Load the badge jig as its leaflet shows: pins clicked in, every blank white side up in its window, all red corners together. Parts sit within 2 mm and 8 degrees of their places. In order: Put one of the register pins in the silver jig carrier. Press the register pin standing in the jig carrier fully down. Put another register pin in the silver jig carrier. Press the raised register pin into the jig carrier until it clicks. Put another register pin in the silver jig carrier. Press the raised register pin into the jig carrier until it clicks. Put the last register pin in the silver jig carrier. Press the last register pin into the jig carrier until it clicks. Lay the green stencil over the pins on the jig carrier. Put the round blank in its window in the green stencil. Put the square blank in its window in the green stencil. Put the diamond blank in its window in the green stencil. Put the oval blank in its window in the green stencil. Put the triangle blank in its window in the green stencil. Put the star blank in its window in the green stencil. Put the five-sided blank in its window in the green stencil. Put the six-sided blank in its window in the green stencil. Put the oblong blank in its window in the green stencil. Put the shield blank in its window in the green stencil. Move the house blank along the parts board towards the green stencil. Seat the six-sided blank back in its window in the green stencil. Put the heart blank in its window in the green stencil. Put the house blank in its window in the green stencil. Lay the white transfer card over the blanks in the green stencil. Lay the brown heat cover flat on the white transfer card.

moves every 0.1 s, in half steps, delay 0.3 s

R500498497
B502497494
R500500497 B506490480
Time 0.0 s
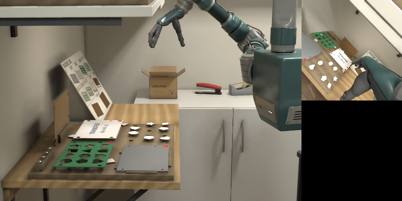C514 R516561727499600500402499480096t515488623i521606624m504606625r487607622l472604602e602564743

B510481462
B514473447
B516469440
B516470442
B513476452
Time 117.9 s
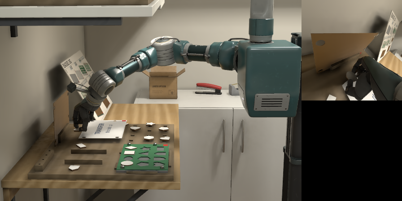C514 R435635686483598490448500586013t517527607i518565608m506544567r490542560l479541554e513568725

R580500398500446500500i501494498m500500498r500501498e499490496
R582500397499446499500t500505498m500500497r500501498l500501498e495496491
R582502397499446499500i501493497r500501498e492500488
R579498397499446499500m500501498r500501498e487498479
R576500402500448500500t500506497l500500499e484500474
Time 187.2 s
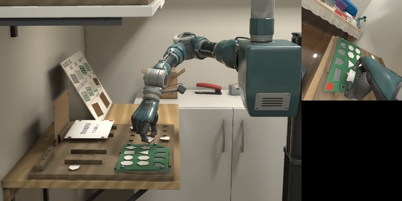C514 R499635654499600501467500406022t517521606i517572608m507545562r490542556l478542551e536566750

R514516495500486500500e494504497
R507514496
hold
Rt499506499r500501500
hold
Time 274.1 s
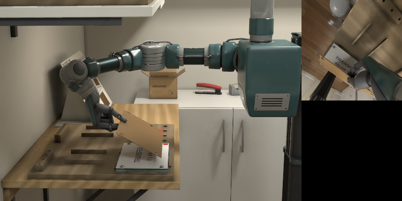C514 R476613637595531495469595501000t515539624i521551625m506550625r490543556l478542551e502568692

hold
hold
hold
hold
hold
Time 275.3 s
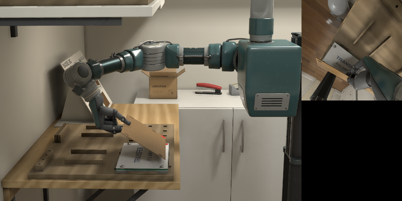C514 R479615635594533496467594505000t515539624i525549625m506551625r490543556l478542551e502568693

R503514497
R501512499500500503500
R499512499500500506500
R496512498500500508500
R494514500499500511500
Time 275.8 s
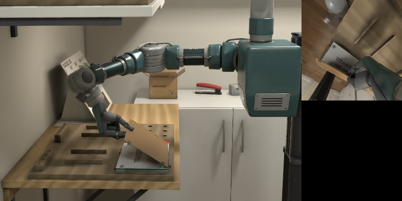C514 R481620635594534498466594507000t515539624i525549625m506551625r490543556l478542551e502569693

R494514500501500513500
R496514498502500511500
R494514497501500510500
R494514497499500511500
R496512498499500511500
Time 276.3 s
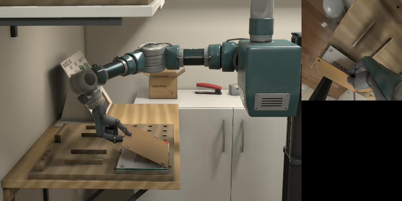C514 R479624635590543498458590507000t515539624i525550625m506551625r490543556l478542551e502570695

R499512499501500510500
R499512499501502510500
R499512499500502508500
R500512500501500507500
R501512499501500507500
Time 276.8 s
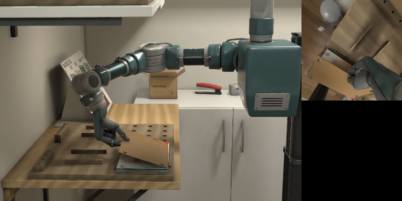C514 R477628635586551498450586508000t515540624i525550625m506551625r490543556l478542551e502570696

R500512497500500508500t504522491i495487494
R500512497501500510500
R500512497501500510500
R500510497501500510500e501496504
R501510499e500492500
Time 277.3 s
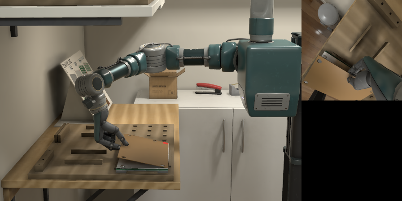C514 R476632635582557498444582508000t515540624i524551626m506552626r490543556l478542551e503570698

R501506499500500506500e499498501
R500504497
hold
hold
hold
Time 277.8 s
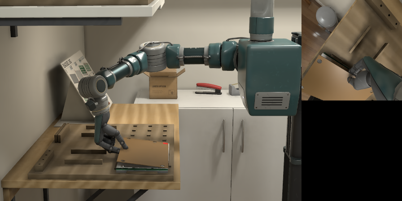C514 R476635635579561498439579508000t515540624i523552626m506552626r490543556l478542551e503569699

hold
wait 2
Rt501503498i500499500m500499500l501500500
Rt499488501m500499500
Rt498481503i500499500m500499500
Rt497479503m500500499
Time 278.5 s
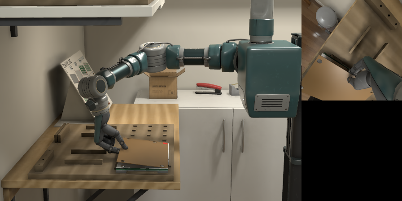C514 R476634635579561498439579508000t515540624i523552626m506552626r490543556l478542551e503570699

Rt497479501
Rt497479499
Rt497480498
hold
Rt498491499m500499500
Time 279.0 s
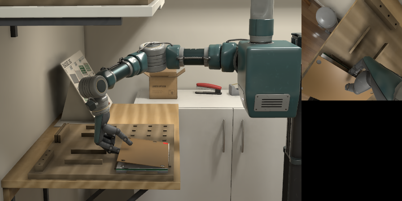C514 R476634635579562498439579508022t512515626i523552626m506552625r490543556l479542551e503570699

hold
hold
R504498499501500510500
R504498499502500520500
R506498500503500530500
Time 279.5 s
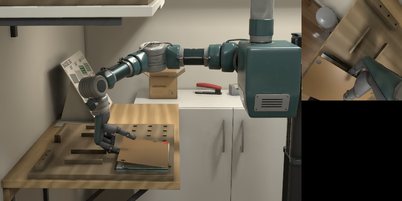C514 R476634635579562498439579508041t508496624i524552626m506552625r490543556l479542551e503569699

R506498497502500538500
R506496497501500540500
R503496497501500534500
R499498499502500523500
R493500498501500510500
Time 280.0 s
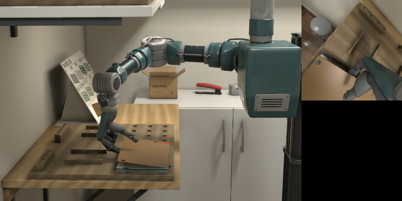C514 R476635635562579499422561509041t508496624i524552626m506552625r490543556l479542551e504565705

R490500498
R493500498
R496500498
R496502498
R496502498
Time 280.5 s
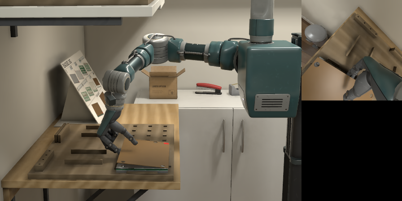C514 R474635635550586500414550509041t508496624i523552626m506552626r490543556l479542551e505563707

R496502498
R496500498e499496496
R493498498
R490490498t500499500
R489480499
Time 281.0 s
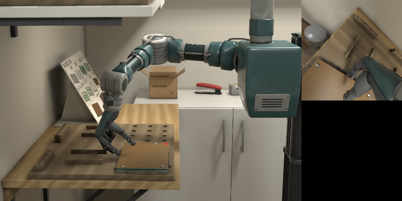C514 R472636635550586500414550509040t508496624i523552626m506552626r490543556l479542551e505563707

R490462498
R494452497
R497456497
R497466500
R499482499
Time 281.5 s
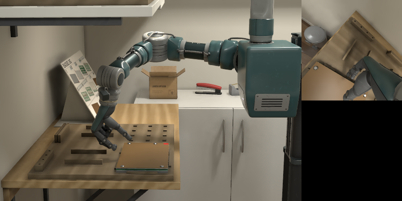C514 R469630635550586499414550509042t508495624i523552626m506552626r490543556l479542551e505561706

hold
R503500497
hold
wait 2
R501492499t507517500i501520501m501528500r500497510l501497508
R501482501i502527499
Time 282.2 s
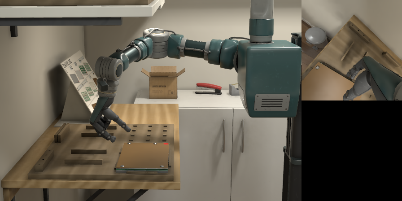C514 R469624635550586500414550509042t508495624i523552626m506552626r490543556l479542551e505558706

R501468504t506516499i501525498
R503456506i499514498m500508499r500500502e508474509
R503450506r500500501l500500501
R503452506
R504464504
R503476503
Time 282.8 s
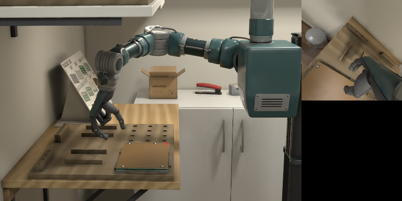C514 R469618636550586499414550509050t515514624i525578625m507579626r490540566l479539559e506555707

R503490500
hold
hold
hold
hold
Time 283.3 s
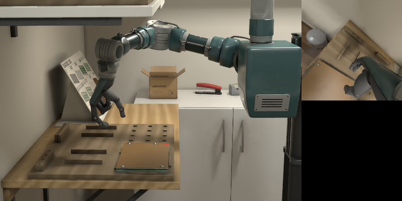C514 R469610638550586499414550509050t515514624i523579625m506579625r490540566l479539560e507551708

hold
hold
hold
hold
hold
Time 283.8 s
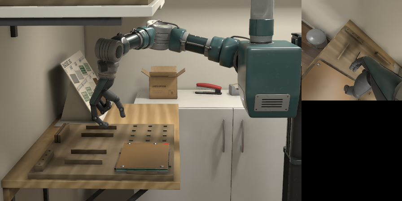C514 R469610638550586500414550509050t515514624i523579625m506579625r490540566l479539560e507551708

hold
hold
hold
hold
hold
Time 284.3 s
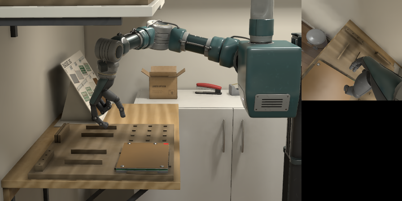C514 R469610638550586500414550509050t515514624i523579625m506579625r490540566l479539560e507551708

done
